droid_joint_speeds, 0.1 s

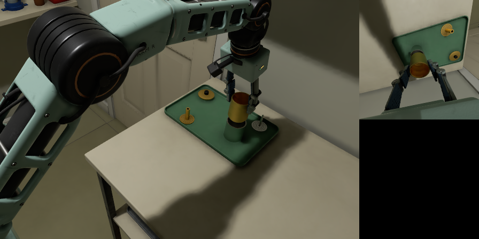R joints 10 37 11 63 -7 65 0, 695 -43 148, 26 0 -97, 0 100 0, 57. Torso joints 224. Base. Camera 141 -326 629, 54 49 -69, 71 -70 5

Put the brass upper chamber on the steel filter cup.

[0.01, 0.00, 0.00, 0.09, 0.00, -0.09, 0.00, 0.65, -0.001, 0.000, 0.000, 0.00]
